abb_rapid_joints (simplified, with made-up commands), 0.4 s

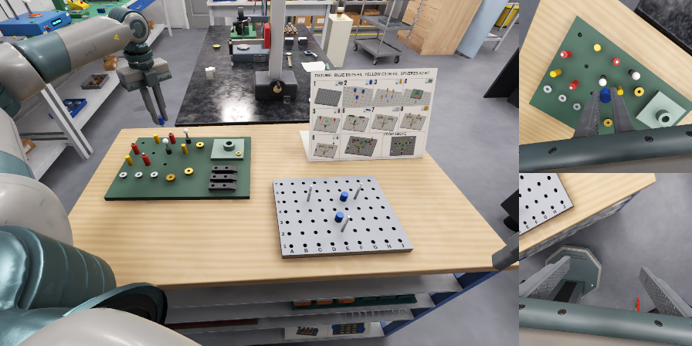R joints 103 55 -84 129 -74 98 -105, 453 -260 224, 0 0 -100, 0 -100 0, 128. L joints 102 78 -96 84 -89 96 -100, 528 657 160, 0 1 -100, 97 -26 0, 18. Torso joints 716. Base. Head 31 45. Camera 124 43 574, 61 36 -71, 51 -86 0
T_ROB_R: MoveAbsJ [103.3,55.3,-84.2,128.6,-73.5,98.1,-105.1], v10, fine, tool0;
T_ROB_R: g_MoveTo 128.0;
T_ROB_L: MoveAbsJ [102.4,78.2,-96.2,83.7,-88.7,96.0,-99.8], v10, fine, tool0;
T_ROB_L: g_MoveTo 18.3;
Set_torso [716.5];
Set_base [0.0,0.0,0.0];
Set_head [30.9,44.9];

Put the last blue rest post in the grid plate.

T_ROB_L: MoveAbsJ [102.5,73.9,-96.8,98.1,-85.9,94.4,-79.5], v300, fine, tool0;
T_ROB_L: g_MoveTo 0.4;
Set_base [0.1,-0.1,0.0];
